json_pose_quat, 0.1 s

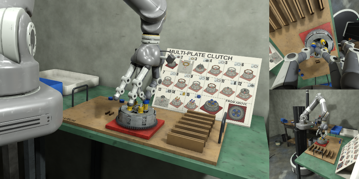R 516 27 132, 0 0 -100, -100 0 0, 0, tips 0 -12 176, 30 95 176, 0 10 178, -30 106 171. Camera -69 -545 360, 66 71 -25, 74 -66 7
{"arm": {"position": [0.516, 0.027, 0.132], "rotation": [0.000, -0.706, 0.708, -0.001], "gripper": 0.000, "thumb": [0.000, -0.012, 0.176], "index": [0.030, 0.095, 0.176], "middle": [0.000, 0.010, 0.178], "ring": [-0.030, 0.106, 0.171]}}

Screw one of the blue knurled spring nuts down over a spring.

{"arm": {"position": [0.517, 0.027, 0.132], "rotation": [0.000, -0.655, 0.755, -0.005], "thumb": [0.000, -0.003, 0.172], "index": [0.030, 0.094, 0.176], "middle": [0.000, -0.004, 0.171], "ring": [-0.030, 0.108, 0.170]}}
